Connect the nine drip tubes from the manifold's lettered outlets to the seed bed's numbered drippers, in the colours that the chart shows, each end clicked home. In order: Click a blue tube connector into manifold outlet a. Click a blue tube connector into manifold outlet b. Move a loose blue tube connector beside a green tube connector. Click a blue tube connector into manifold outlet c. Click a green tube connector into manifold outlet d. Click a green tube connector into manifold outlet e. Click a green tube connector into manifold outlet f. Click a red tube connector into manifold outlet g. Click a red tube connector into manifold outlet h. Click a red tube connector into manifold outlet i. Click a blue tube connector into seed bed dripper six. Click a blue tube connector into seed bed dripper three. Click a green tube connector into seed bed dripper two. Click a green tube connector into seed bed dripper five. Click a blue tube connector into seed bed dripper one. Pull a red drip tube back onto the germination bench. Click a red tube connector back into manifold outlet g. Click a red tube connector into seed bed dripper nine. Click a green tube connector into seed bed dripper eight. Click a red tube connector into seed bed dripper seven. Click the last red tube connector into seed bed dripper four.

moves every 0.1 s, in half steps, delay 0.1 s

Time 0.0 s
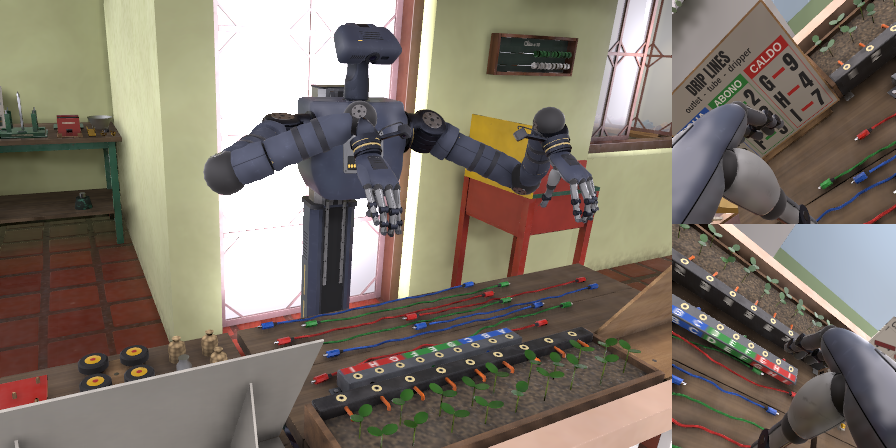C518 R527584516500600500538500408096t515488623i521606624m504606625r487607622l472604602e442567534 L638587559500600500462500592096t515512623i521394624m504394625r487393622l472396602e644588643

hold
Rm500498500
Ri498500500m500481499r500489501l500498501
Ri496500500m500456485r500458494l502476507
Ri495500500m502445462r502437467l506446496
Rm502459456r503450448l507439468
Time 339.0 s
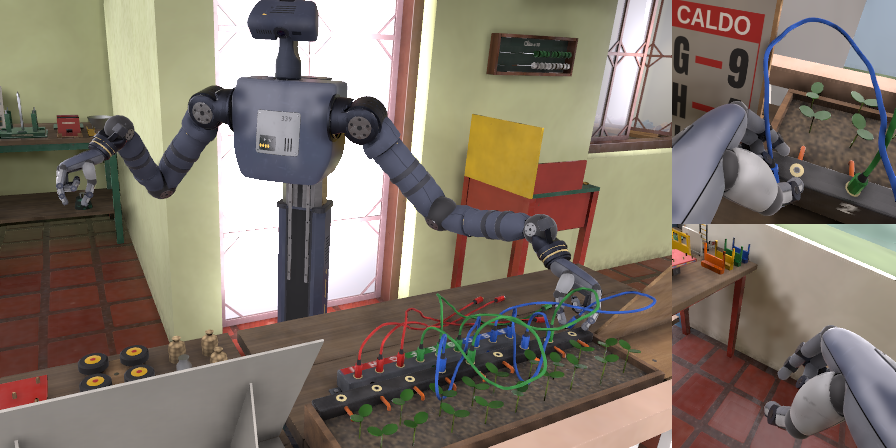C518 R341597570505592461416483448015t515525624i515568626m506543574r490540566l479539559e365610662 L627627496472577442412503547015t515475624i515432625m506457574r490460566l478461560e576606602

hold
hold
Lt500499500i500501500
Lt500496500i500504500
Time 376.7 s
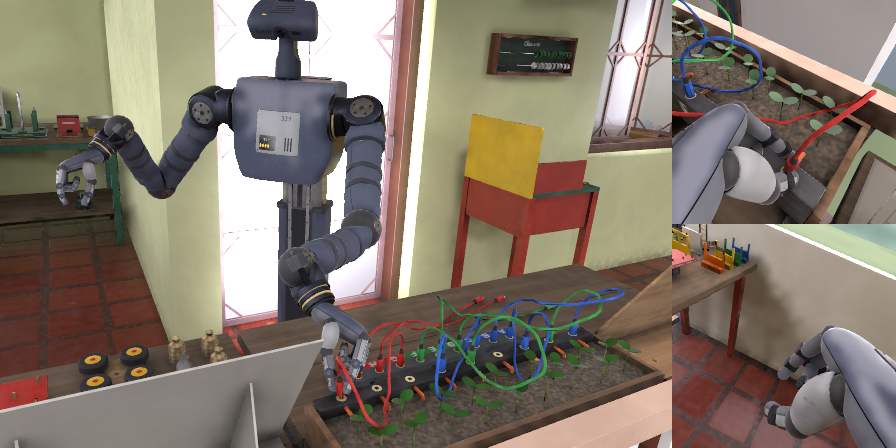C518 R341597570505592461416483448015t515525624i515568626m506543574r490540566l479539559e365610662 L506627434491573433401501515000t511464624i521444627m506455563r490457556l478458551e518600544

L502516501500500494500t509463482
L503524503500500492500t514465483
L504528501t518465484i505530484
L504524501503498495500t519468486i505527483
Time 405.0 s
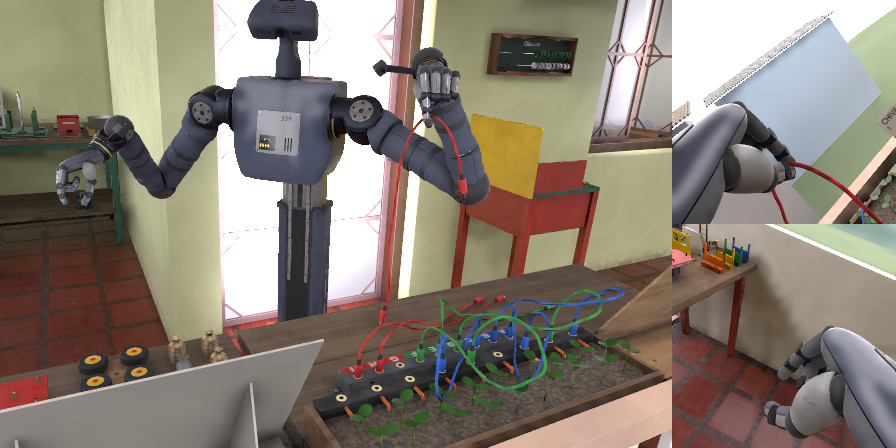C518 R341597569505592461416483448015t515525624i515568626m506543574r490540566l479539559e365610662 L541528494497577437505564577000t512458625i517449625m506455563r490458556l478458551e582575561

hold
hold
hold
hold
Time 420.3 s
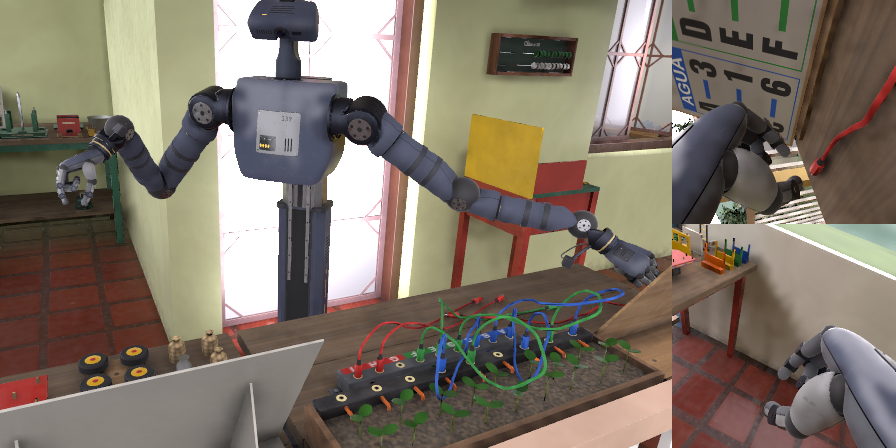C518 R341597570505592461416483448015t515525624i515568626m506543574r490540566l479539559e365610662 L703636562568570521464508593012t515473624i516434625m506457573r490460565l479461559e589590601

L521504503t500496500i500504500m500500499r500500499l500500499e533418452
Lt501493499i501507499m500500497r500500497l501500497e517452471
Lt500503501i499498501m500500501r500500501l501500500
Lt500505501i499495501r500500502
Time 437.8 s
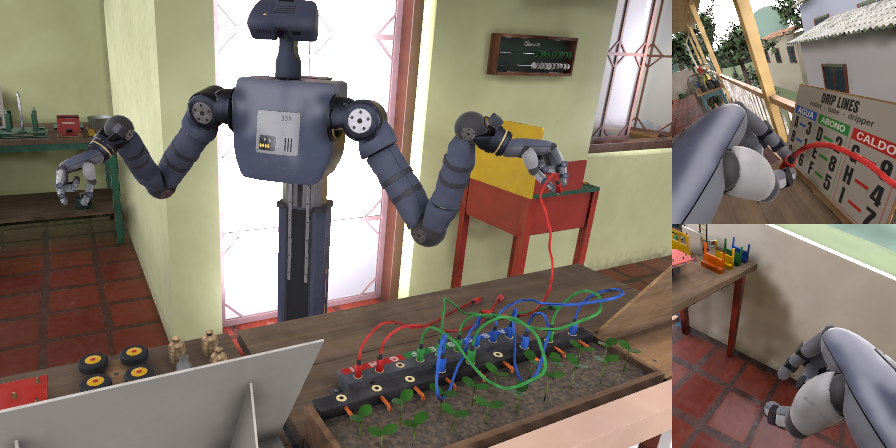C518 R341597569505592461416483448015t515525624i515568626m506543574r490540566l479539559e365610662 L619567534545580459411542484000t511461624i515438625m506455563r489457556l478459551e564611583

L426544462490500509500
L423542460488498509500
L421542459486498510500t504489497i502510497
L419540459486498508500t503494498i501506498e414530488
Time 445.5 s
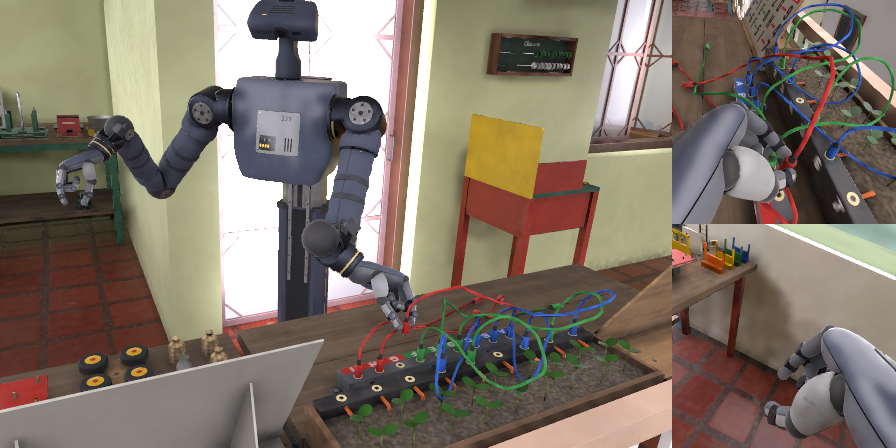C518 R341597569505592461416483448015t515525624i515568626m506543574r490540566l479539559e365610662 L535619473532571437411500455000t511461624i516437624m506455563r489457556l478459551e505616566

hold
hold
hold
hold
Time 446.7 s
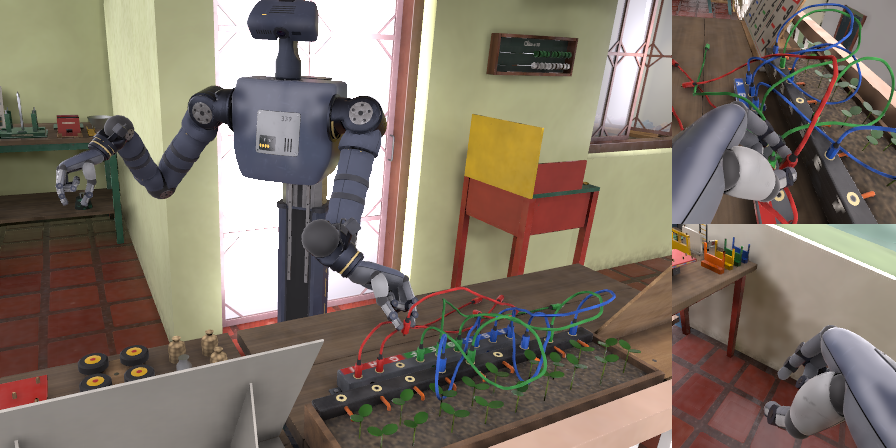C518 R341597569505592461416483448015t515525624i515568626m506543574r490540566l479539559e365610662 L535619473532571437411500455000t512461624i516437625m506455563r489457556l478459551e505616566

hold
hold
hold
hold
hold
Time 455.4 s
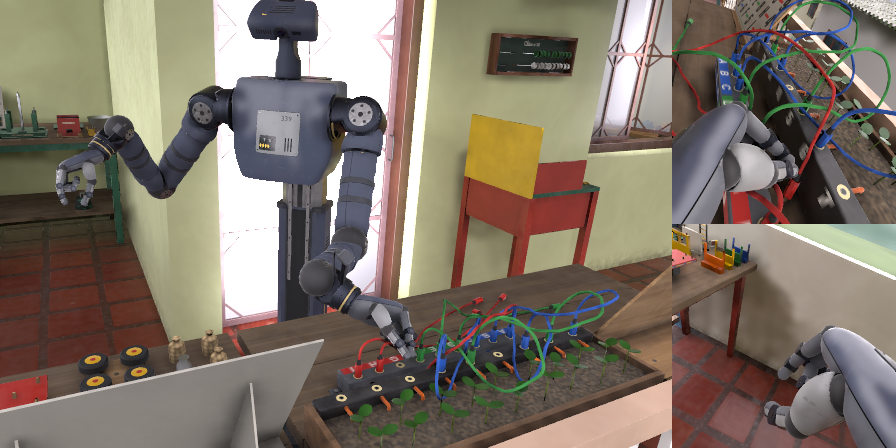C518 R341597570505592461416483448015t515525624i515568626m506543574r490540566l479539559e365610662 L537631467538554424411500455000t515456625i516446626m506456574r491460566l479461559e512618568

Li503518493m500500497
Lm500500497r500500497l500500497
Lm500500497r500500497
Lm500500497l500500498
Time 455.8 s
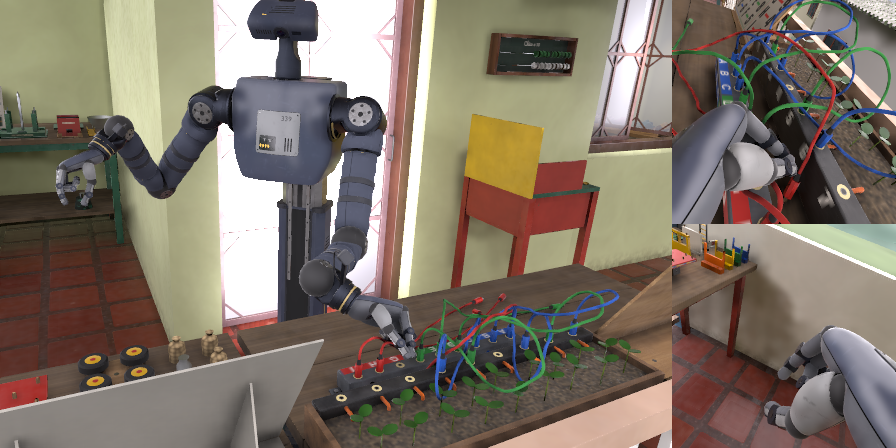C518 R341597569505592461416483448015t515525624i515568626m506543574r490540566l479539559e365610662 L537631467538554425411500455000t515455625i516446626m506456570r491460562l479460556e512618568

Lm500500497r499500497l500499498
Lm500500497l500499498
Lm500500497r500499497l500499498
Lm500500497r500499498l500499498
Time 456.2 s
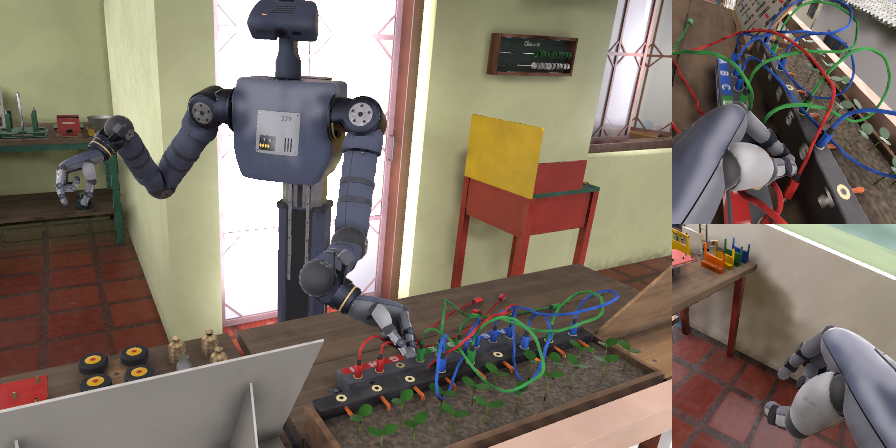C518 R341597569505592461416483448015t515525624i515568626m506543574r490540566l479539559e365610662 L537631467538554425411500455000t515455625i516446626m506456567r490460559l478459553e512618568

Lm500500497r500499498l500499498
Lr500499499
Lm500499498r500499499
Lr500499499
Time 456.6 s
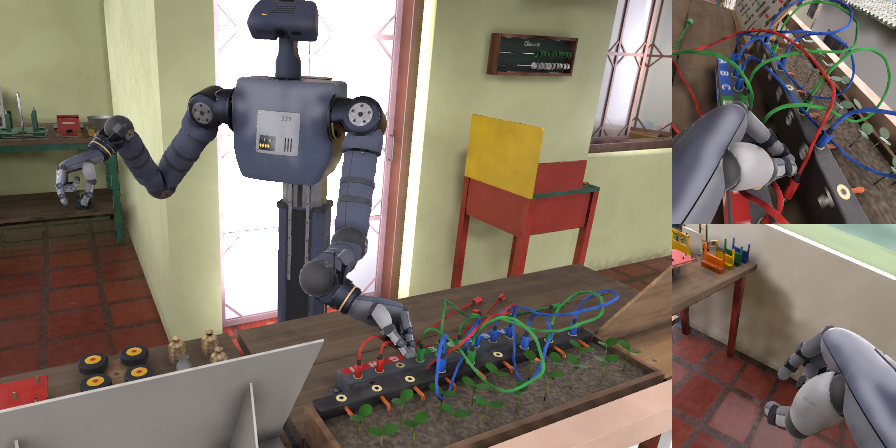C518 R341597569505592461416483448015t515525624i515568626m506543574r490540566l479539559e365610662 L537631467538554424411500455000t515455625i516446626m506455564r490459557l478458551e512618568

Lm500500499r499499499
Lr499499499
Lr500499499
hold
hold
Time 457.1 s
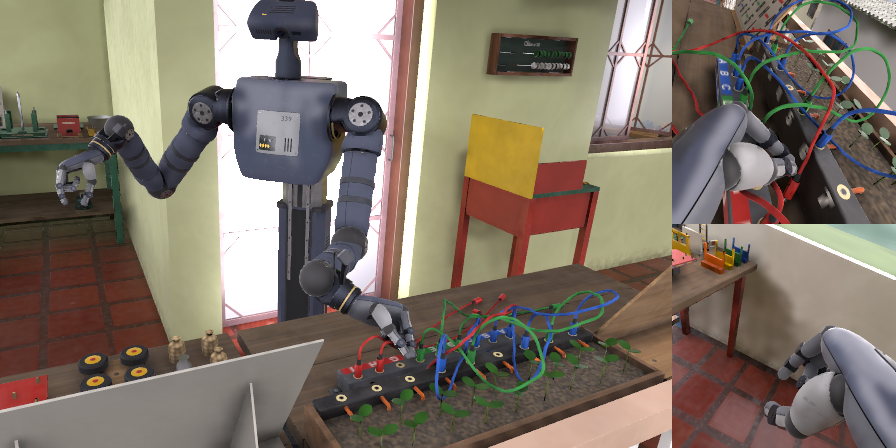C518 R341597569505592461416483448015t515525624i515568626m506543574r490540566l479539559e365610662 L537631467538554424411500455000t515455625i516446626m506455563r490458556l478458551e512618568

hold
hold
hold
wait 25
L502498499504498509500t502483494
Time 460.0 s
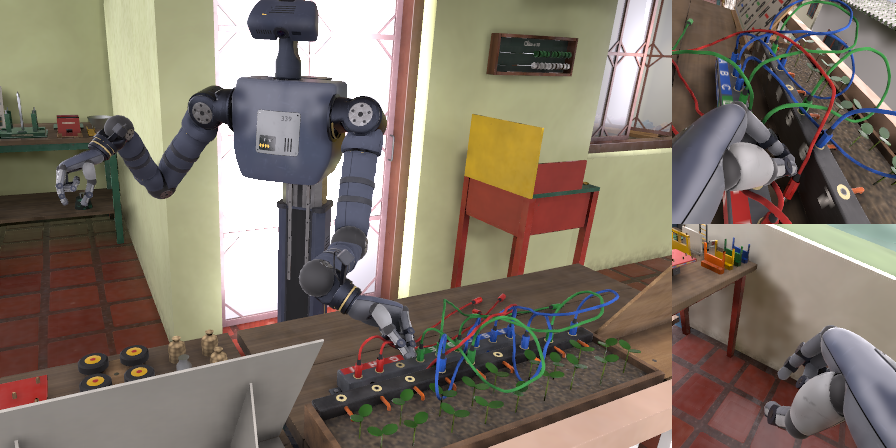C518 R341597569505592461416483448015t515525624i515568626m506543574r490540566l479539559e365610662 L537631467538554424411500455000t515455625i516446626m506455563r490457556l478458551e512618568

L503496497509494518500t502491497i502511496m500500502r500501502l500501501
L502498493512490524500t501506499i500498498m500500504r500502507l501502505
L504504493514488529500t501513499i499489499m500501506r500502506
L506506492515488533500t500516499i498488499m500501508l501501507
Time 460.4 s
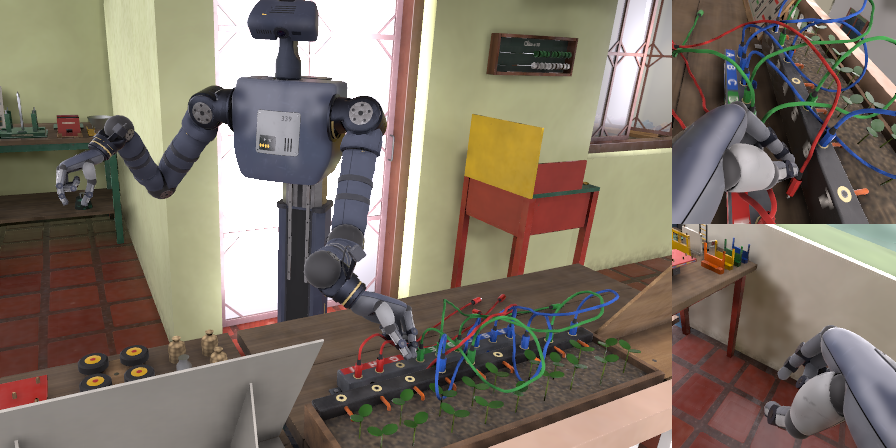C518 R341597570505592461416483448015t515525624i515568626m506543574r490540566l479539559e365610662 L537631466533564431414491450000t515458625i516445625m506455566r490459560l478460554e510616565

L508508492517490533500r500500502l500501505
L508508492517490533500m500501504r500500502l500501503
L508510492515488533500m500500502r500500502l500500501
L507508494515488531500r500500503
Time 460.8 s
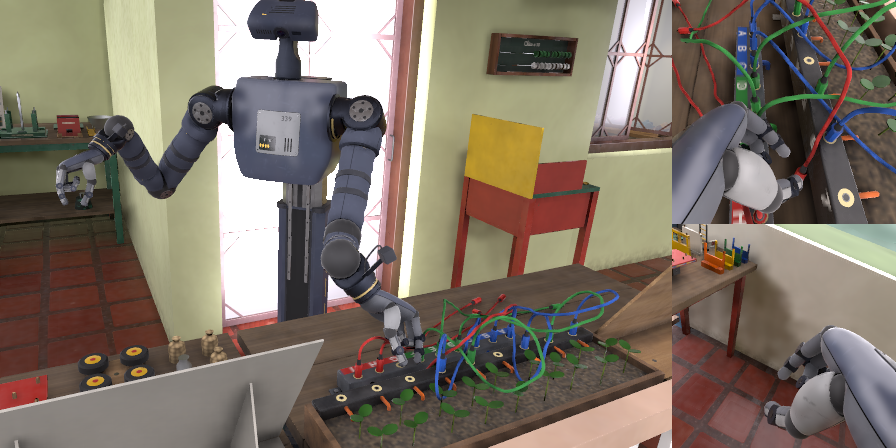C518 R341597570505592461416483448015t515525624i515568626m506543574r490540566l479539559e365610662 L539633465520578441423476441012t515472624i515434625m506456573r490460563l478461560e507610556

L507506494516488531500r500500503
L505506497513490527500r500500503
L503504497510494522500
L502502499507496511500
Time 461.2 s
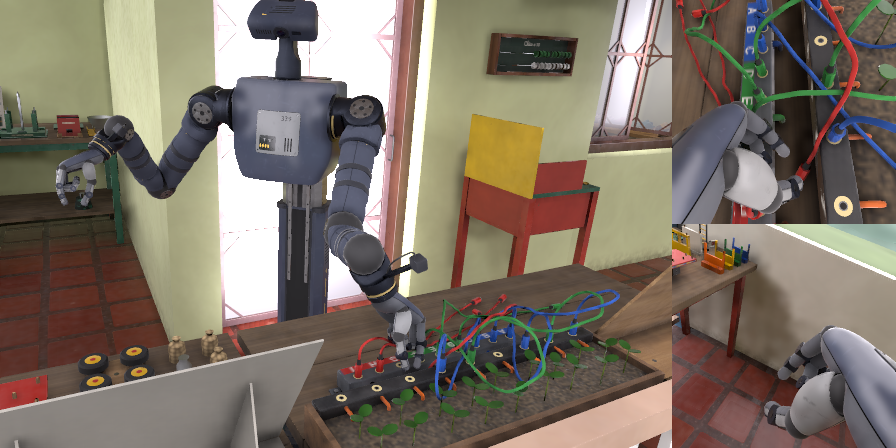C518 R341597569505592461416483448015t515525624i515568626m506543574r490540566l479539559e365610662 L539635464507587451434467433013t515472624i515434625m507456574r490460566l479461560e508603548

L502500499503498503500r499500501
Ll501500499
hold
hold
Li500500501r500499500
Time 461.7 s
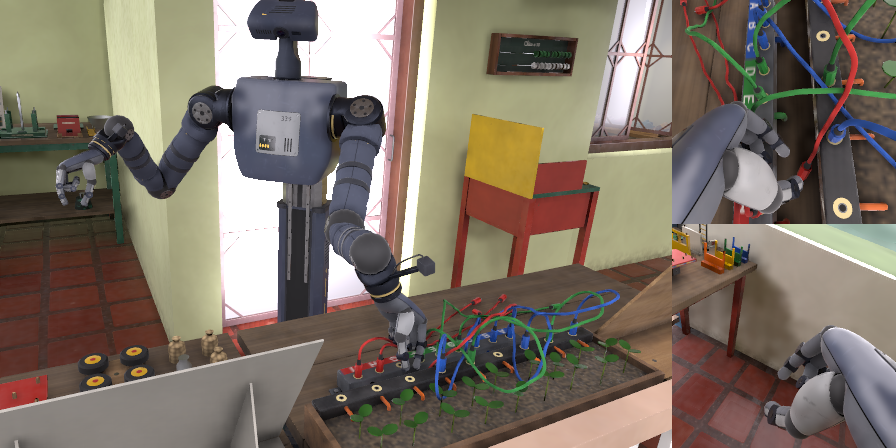C518 R341597569505592461416483448015t515525624i515568626m506543574r490540566l479539559e365610662 L539635464504588453436467431013t515472624i515433626m507456574r490460567l479461559e508601546

hold
L502502499
Lr500500499
hold
Li500500499l500500501
L500500500r501500500
Li500500499
L503512495496504501500
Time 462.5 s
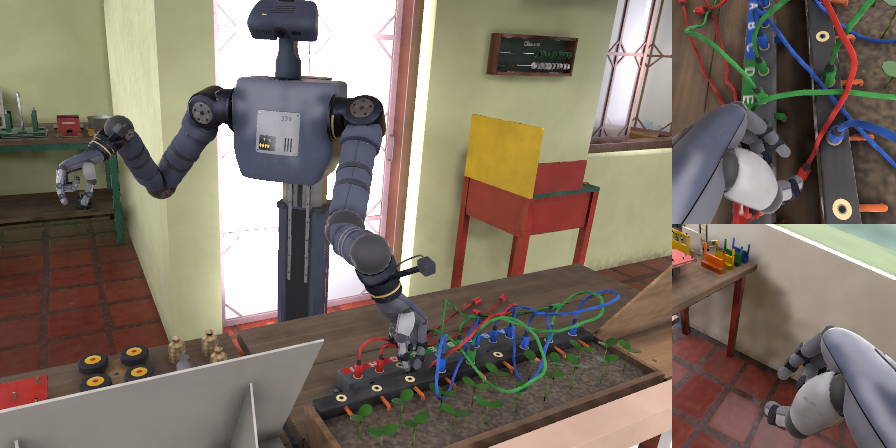C518 R341597569505592461416483448015t515525624i515568626m506543574r490540566l479539559e365610662 L539635464504588453436467431013t515472624i515434625m507456574r490460566l479461560e508601546

L508524490495508503500
L507528486497506503500
L505528486i500500501
L501524487r499500501
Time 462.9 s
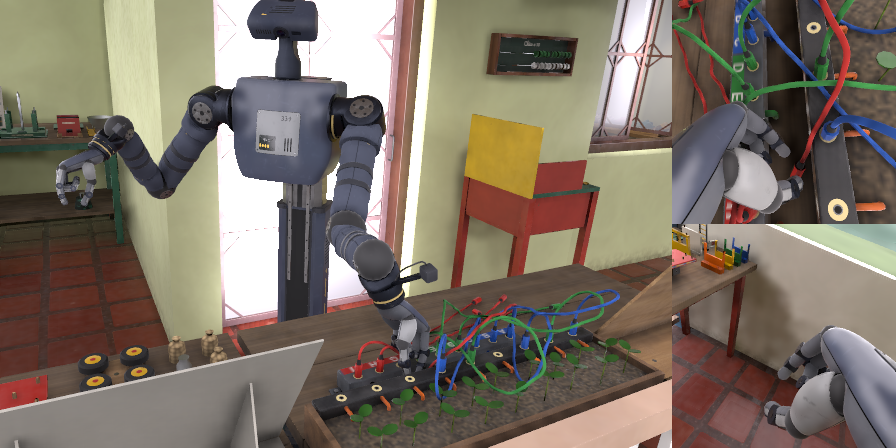C518 R341597570505592461416483448015t515525624i515568626m506543574r490540566l479539559e365610662 L540639462501587451434464434013t515472624i515434625m507456574r491460565l479461560e509601547

L501518489
L502512493l500500499
L501510496
hold
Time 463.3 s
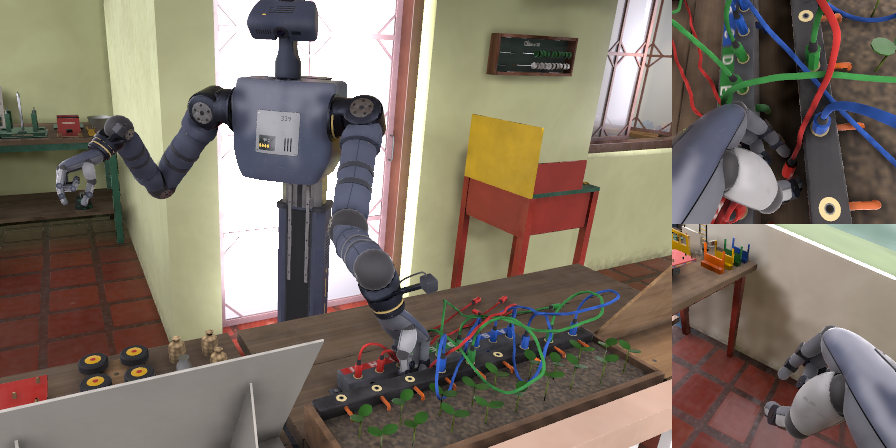C518 R341597570505592461416483448015t515525624i515568626m506543574r490540566l479539559e365610662 L540642460501587451434464434013t515472624i515434626m506456574r490460565l479461560e510600545

Lr500499502
hold
Lm499500501
Lr500499503l501501500
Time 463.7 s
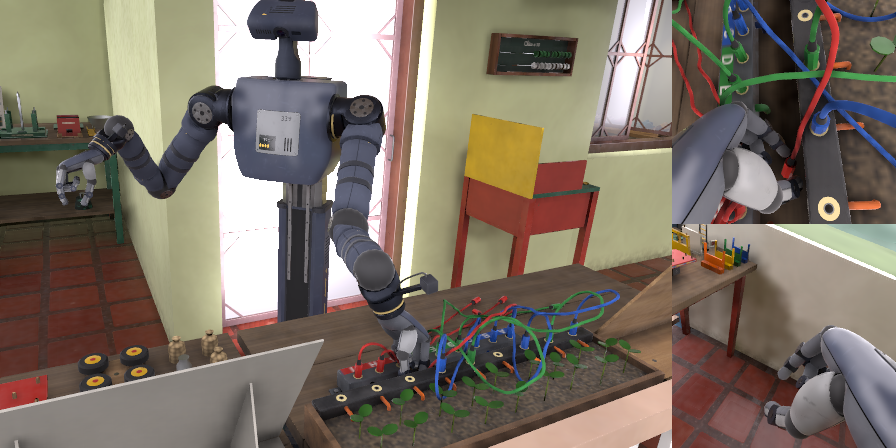C518 R341597570505592461416483448015t515525624i515568626m506543574r490540566l479539559e365610662 L540642460501587451434464434013t515472624i515434626m506456574r490460565l479461559e510600545

L503508497508500508500
L505506495521498517500
L505502495516498514500m501500500
hold
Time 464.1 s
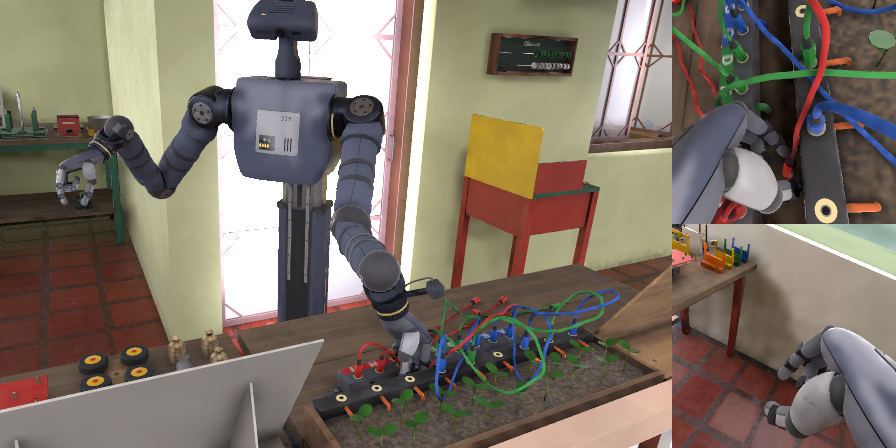C518 R341597570505592461416483448015t515525624i515568626m506543574r490540566l479539559e365610662 L540643460496591458436465431012t515472624i515434626m506456575r490460566l479461559e512595541

hold
hold
Ll500499500
L502504499502500499500t500497500i500505500r500500501
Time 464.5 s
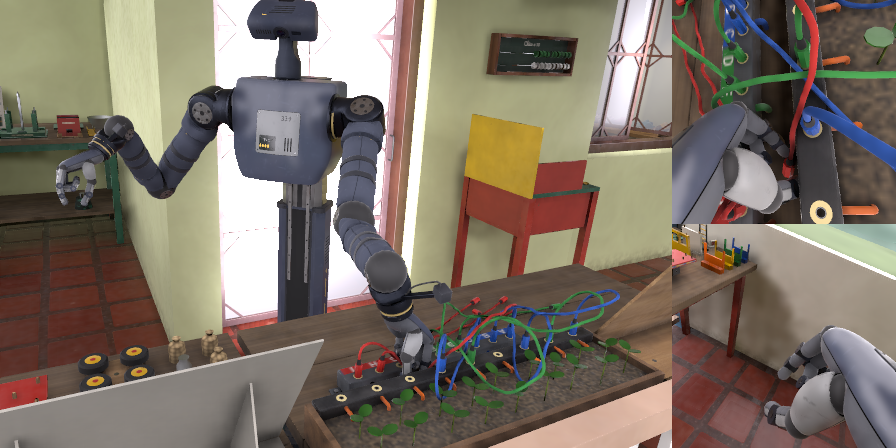C518 R341597570505592461416483448015t515525624i515568626m506543574r490540566l479539559e365610662 L540643459494591460437465430012t515472624i515434626m507456575r490460566l479462560e513593540

Lt500495500i500506500r500501500
Li501507500r500500499
Lt500496500i501507500
Lt500496500i501507500
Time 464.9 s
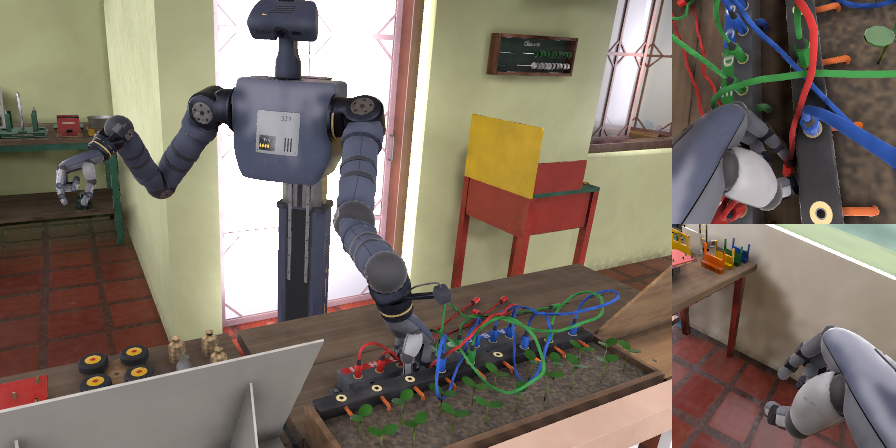C518 R341597570505592461416483448015t515525624i515568626m506543574r490540566l479539559e365610662 L540643460494592461437466430006t515468624i515439626m507456575r490460566l479461559e513593539

Lt500499500i500503499r500500501
Lt500493498i501509497m500500499
Lt501487496i502514495m500500497r500499498l500500497
Lt501484495i503516494r500500497l501500497
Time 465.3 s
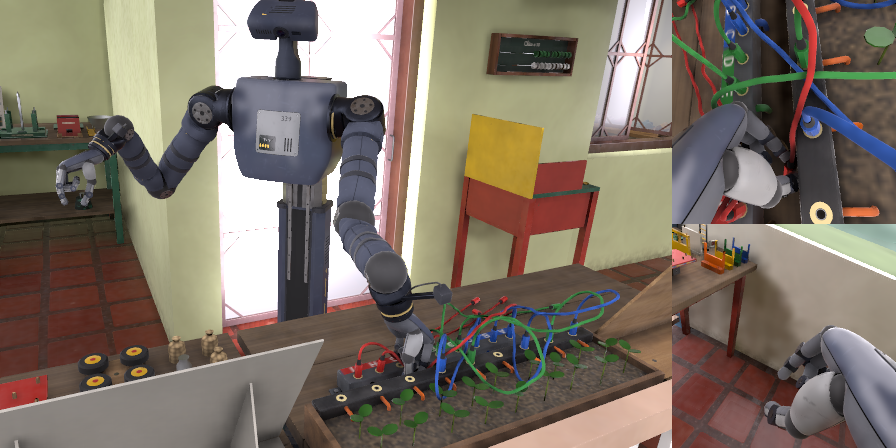C518 R341597570505592461416483448015t515525624i515568626m506543574r490540566l479539559e365610662 L540643460494592461437466430003t515468625i516443626m507456575r490460565l479461559e513593539

Lm500500497r500500497
Lm500500497r500500497l501499498
Lm500500497l500500498
Lm500500497r500500497l500500498
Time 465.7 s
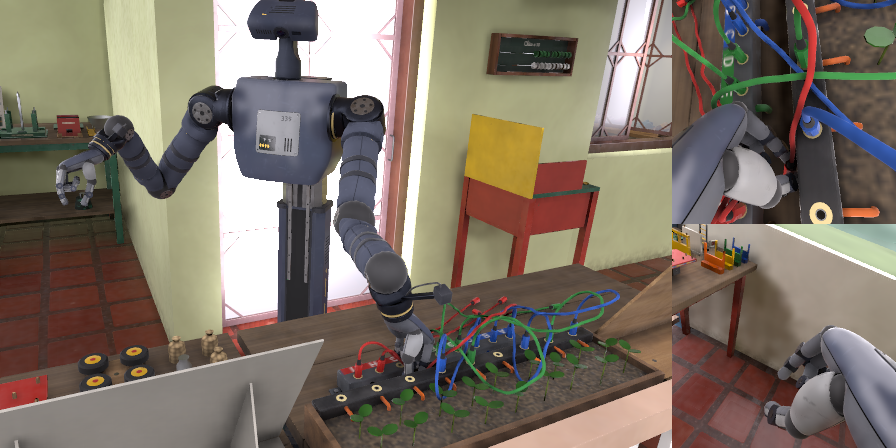C518 R341597570505592461416483448015t515525624i515568626m506543574r490540566l479539559e365610662 L541643460494592461437466430002t515467624i517444626m507456571r490460561l479460556e513593539

Lm500500497r500499497l500500498
hold
Lm500500497r500499498l500499498
hold
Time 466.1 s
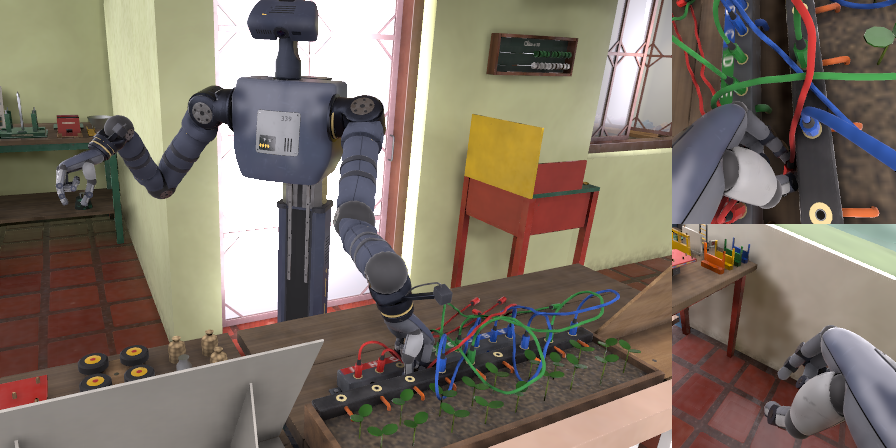C518 R341597570505592461416483448015t515525624i515568626m506543574r490540566l479539559e365610662 L541643460494592461437466430002t515467624i517444626m507456567r490459558l478460553e513593539

Lm500500497r500499498l500499498
hold
hold
Lm500499499r500499499l500499499
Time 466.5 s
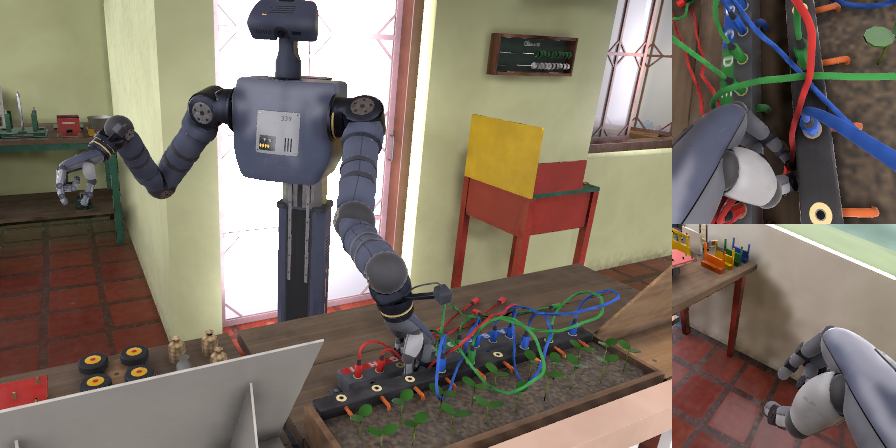C518 R341597570505592461416483448015t515525624i515568626m506543574r490540566l479539559e365610662 L541643460494592461437466430002t515467624i517444626m507456564r490458556l478459551e513593539

hold
L500498500
L501492502t501484495i502516494
L499484504t502484495
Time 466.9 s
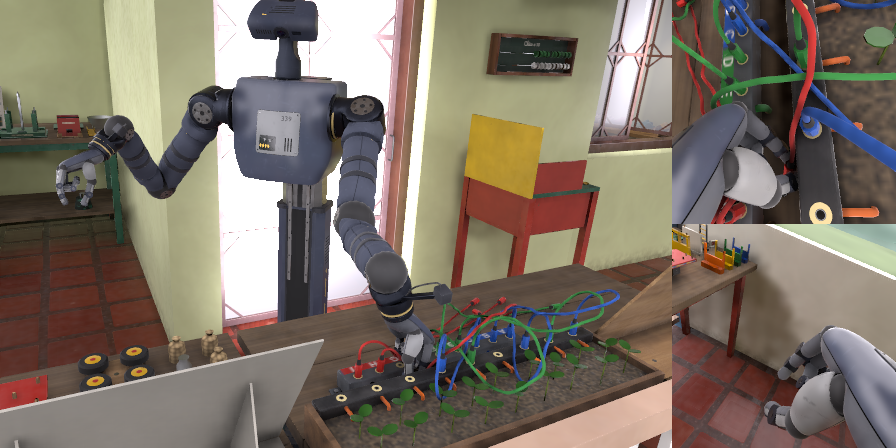C518 R341597570505592461416483448015t515525624i515568626m506543574r490540566l479539559e365610662 L541643460494592461437466430003t515467624i517444626m507455563r490457556l478458551e513593540

L500476508
L501472510499502498500
L498476509497504490500
L497482505495508483500
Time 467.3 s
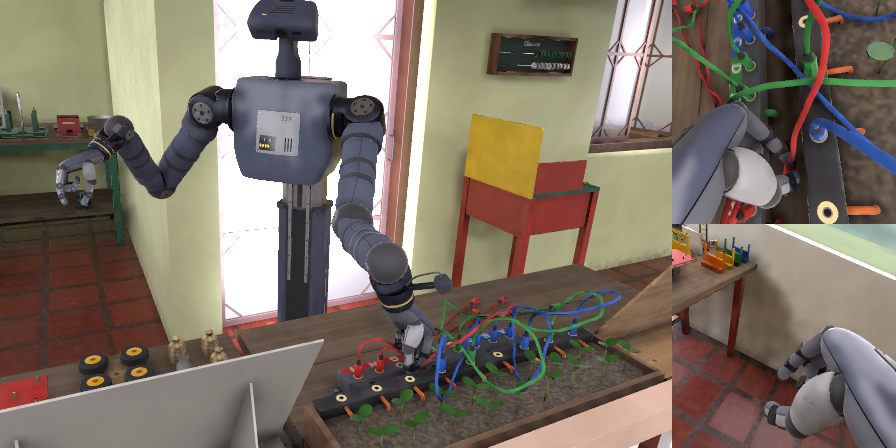C518 R341597569505592461416483448015t515525624i515568626m506543574r490540566l479539559e365610662 L541638461494592460437466431003t514467624i516444626m507455563r490457556l478458551e512595541

L497486505494512477500
L496486507493514473500
L494488510493514473500
L494488510491514473500
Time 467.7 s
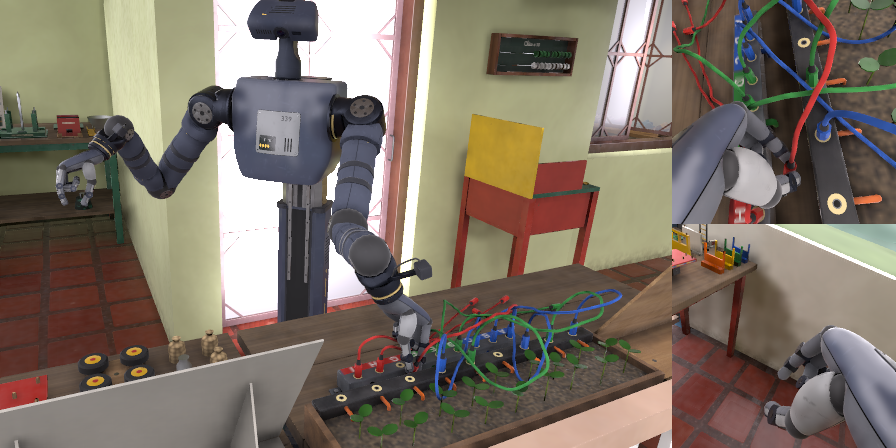C518 R341597569505592461416483448015t515525624i515568626m506543574r490540566l479539559e365610662 L540634462506590456426474438003t514467624i516444626m507455563r490457555l478458551e510601546

L494490510491514473500
L493490512492514471500e507532535
L493492512492514471500
L493494514491512475500
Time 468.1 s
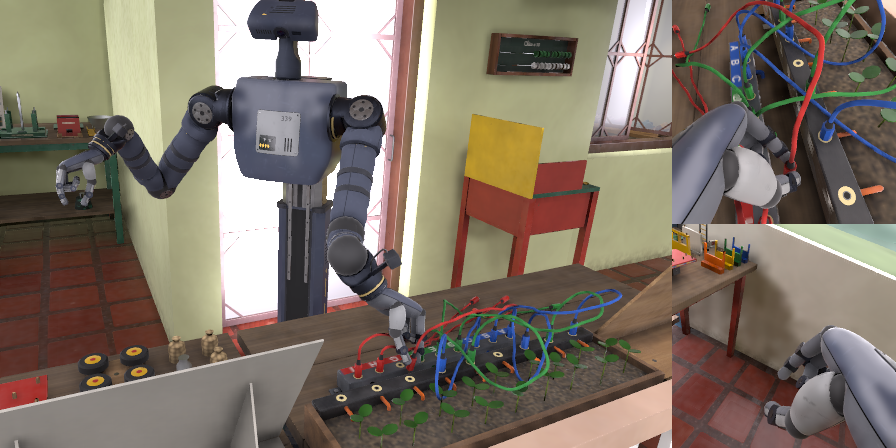C518 R341597569505592461416483448015t515525624i515568626m506543574r490540566l479539559e365610662 L539632465519584449416487448003t514467624i516444626m507455563r490457555l478458551e510608553

L494496516494510479500
L492500517496508485500
L491504515498504492500
L493504514
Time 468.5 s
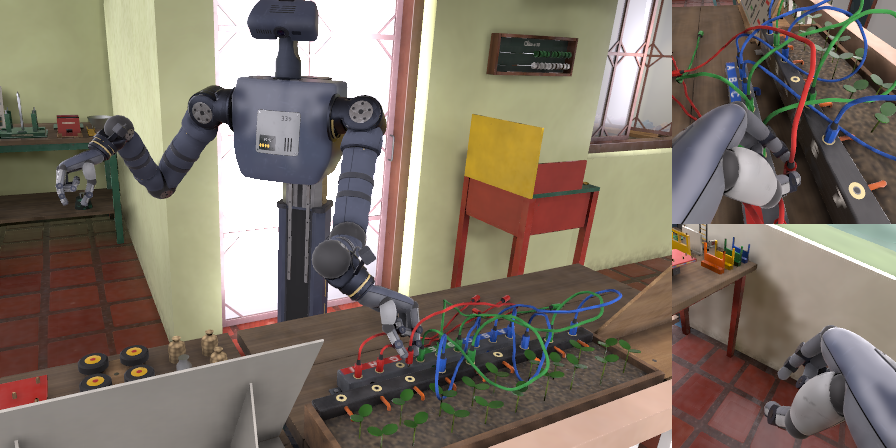C518 R341597569505592461416483448015t515525624i515568626m506543574r490540566l479539559e365610662 L538631468527578444411499455003t515467624i516444626m507455563r490457555l478458551e511613561

L494504516
L492506517
L492506517
L493504514
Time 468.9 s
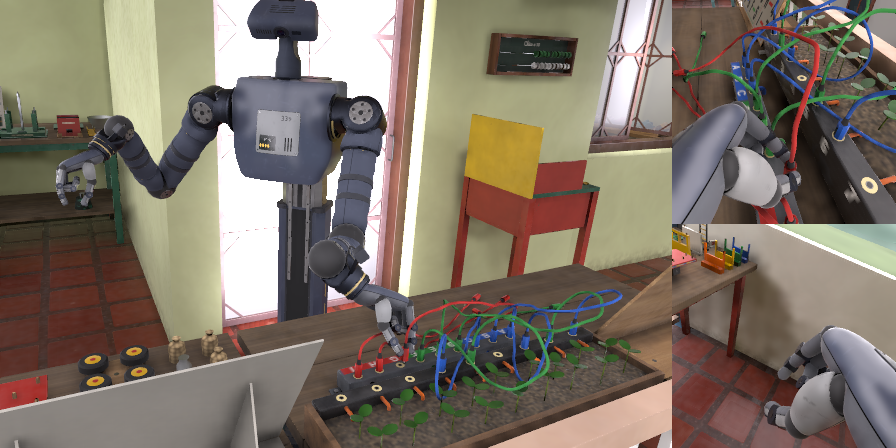C518 R341597569505592461416483448015t515525624i515568626m506543574r490540566l479539559e365610662 L537632471528578443410500455003t515467624i516444626m507455563r490457555l478458551e510615564

L496502509
hold
hold
L501504502
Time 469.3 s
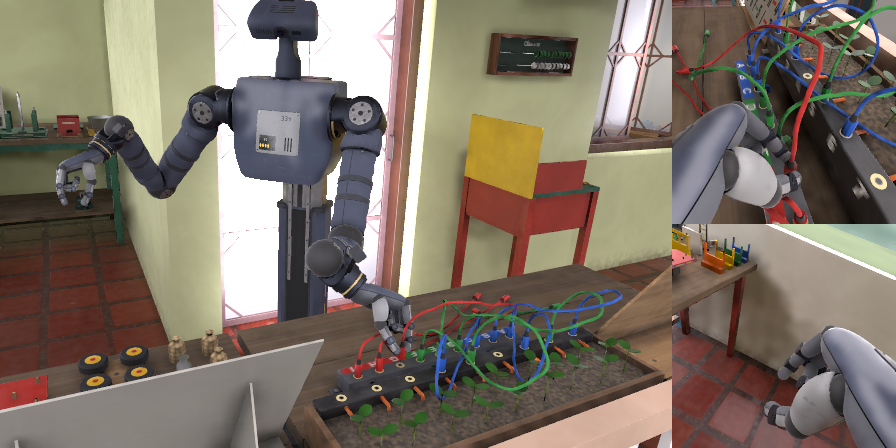C518 R341597569505592461416483448015t515525624i515568626m506543574r490540566l479539559e365610662 L536632473528578443411500455003t515467624i516444626m507455563r490457555l478458550e510616565

L499508502
L499512502
L501512502
L500512500
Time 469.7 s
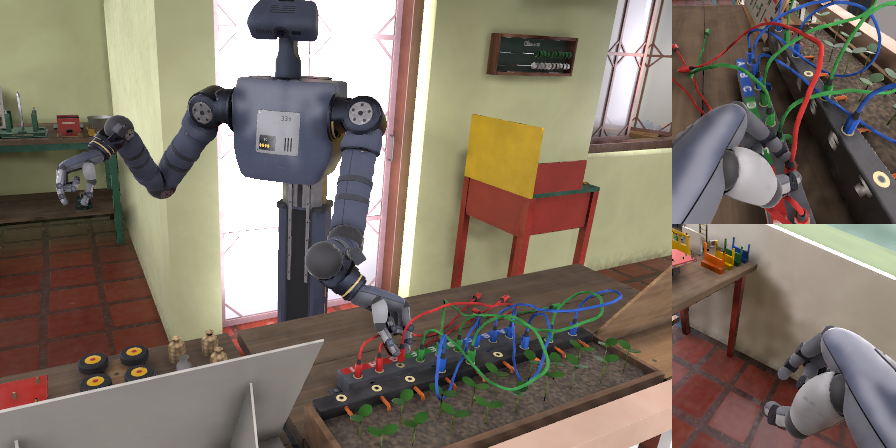C518 R341597569505592461416483448015t515525624i515568626m506543574r490540566l479539559e365610662 L535633473528578444411500455003t515467624i516444626m507455563r490457555l478458550e510617566

L500512500501500498500
L500510500
hold
hold
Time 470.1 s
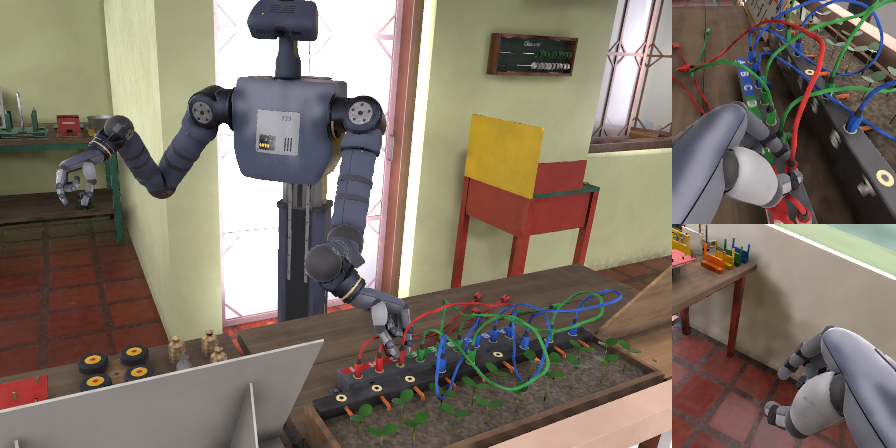C518 R341597570505592461416483448015t515525624i515568626m506543574r490540566l479539559e365610662 L536634473529577444411501455002t517467624i516444626m507455563r490457555l478458550e510617566

L499508498
L498508499
L498510499
L498512499501502498500
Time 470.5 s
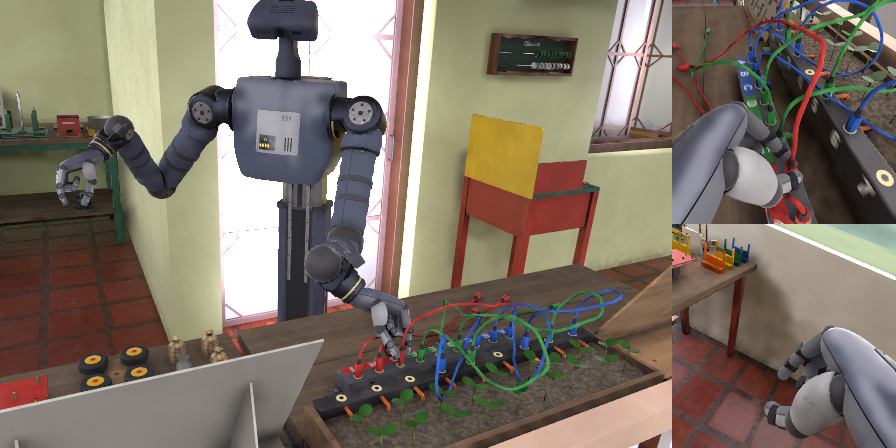C518 R341597570505592461416483448015t515525624i515568626m506543574r490540566l479539559e365610662 L535634473529577444411501455002t517467624i516444626m507455563r490457555l478458550e510617566

hold
L499512498502500499500
hold
hold
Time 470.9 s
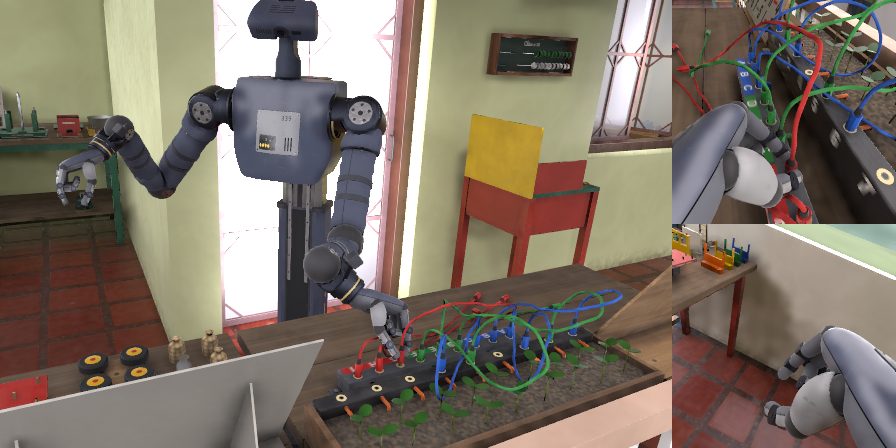C518 R341597570505592461416483448015t515525624i515568626m506543574r490540566l479539559e365610662 L535635473530577444411502455002t517466624i516443626m507455563r490457555l478458550e510617566

hold
hold
L498514499504502499500t500482494i504519492
L496518499505502497500t500478492i504523490
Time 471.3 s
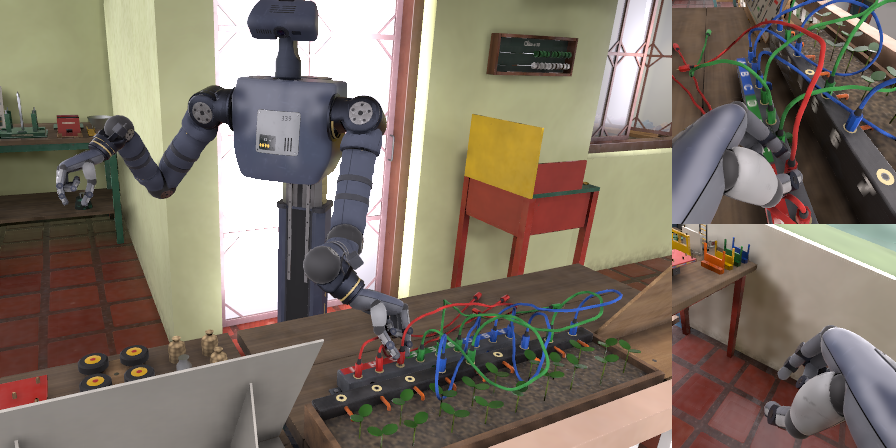C518 R341597570505592461416483448015t515525624i515568626m506543574r490540566l479539559e365610662 L535635473530577444411502455002t517466624i516443626m507455563r490457555l478458550e510617566

L497522497505500495500
L499524498505500495500
L499524498
L499524498504500499500
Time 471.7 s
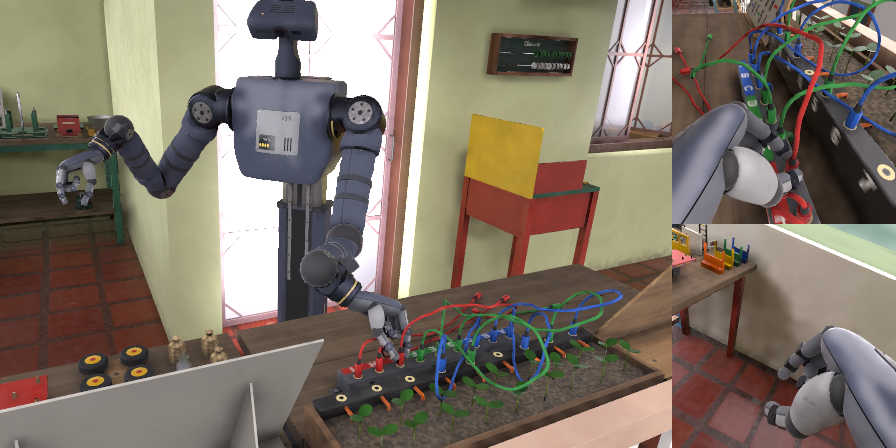C518 R341597570505592461416483448015t515525624i515568626m506543574r490540566l479539559e365610662 L535636473532577445411505455002t518466624i519443626m507455563r490457555l478458550e509616565

hold
hold
L499526498504502499500t500475490i503527487
L499528498505502497500t500472488i503530485
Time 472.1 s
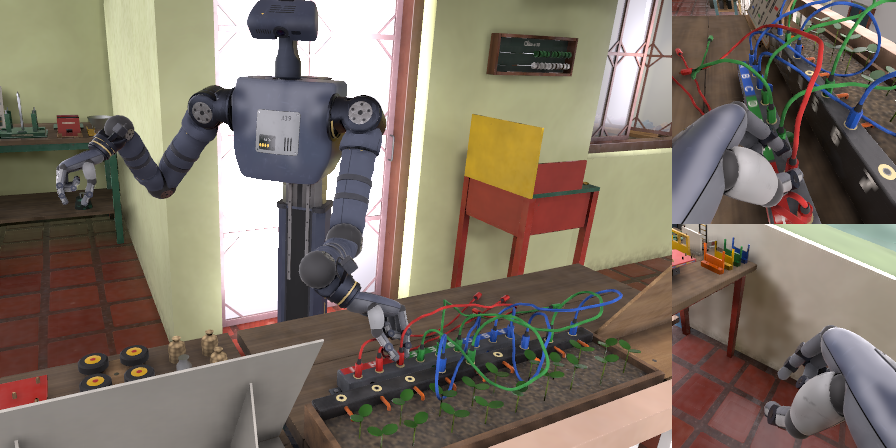C518 R341597570505592461416483448015t515525624i515568626m506543574r490540566l479539559e365610662 L535636473533577445411506455002t518466624i518443626m507455563r490457555l478458550e509616565

L499532498507500496500t500471487i504531484
L498532499507500496500t500471487
L498532499
hold
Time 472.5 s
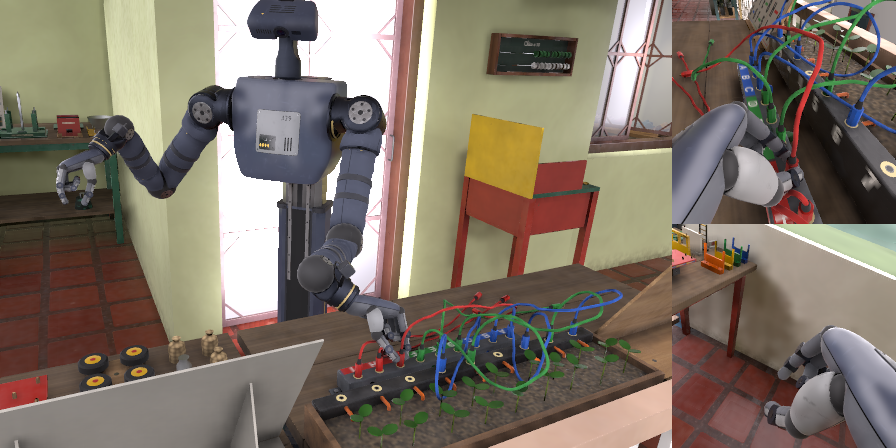C518 R341597570505592461416483448015t515525624i515568626m506543574r490540566l479539559e365610662 L535637473535576446411509455001t520465624i517443626m507455563r490457555l478458550e509616565

hold
L502518499502502506500
L504508499500502508500t498473488
L503504497500500508500t497480492i503523489m500500502r500501502l501501502
